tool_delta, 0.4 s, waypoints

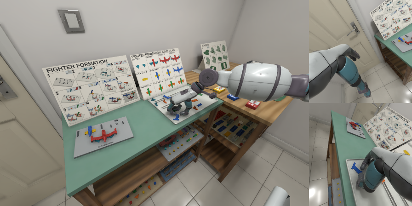R 133 440 498, -2 100 0, -100 -2 9, 5, tips 24 40 133, 26 76 136, 9 54 93. L -489 205 24, 0 100 0, 55 0 -83, 119, tips 22 14 152, 30 -130 154, 6 -130 154. Base. Head -34 36. Camera 449, 0 58 81, 100 0 0

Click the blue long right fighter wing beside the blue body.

R500500507499500500501t500500500i500499500m500500500 L500500500 B500500500 E501500
